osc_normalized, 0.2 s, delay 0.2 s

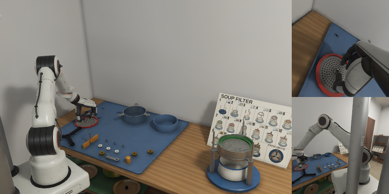R 577 485 23, 0 -1 -100, 100 2 0, 16, tips 25 40 155, 24 94 157, 9 62 106, -14 57 94, -30 55 84. Base. Camera -419 -1119 1036, 62 66 -42, 71 -70 -4

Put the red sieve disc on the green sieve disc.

[0.001, 0.002, -0.029, 0.000, 0.000, 0.000, 0.76, 0.000, 0.000, 0.000, 0.000, 0.000, 0.000, 0.000, 0.000, 0.000, 0.000, 0.000, 0.000, 0.000, 0.000, 0.000, 0.000, 0.000, 0.000]
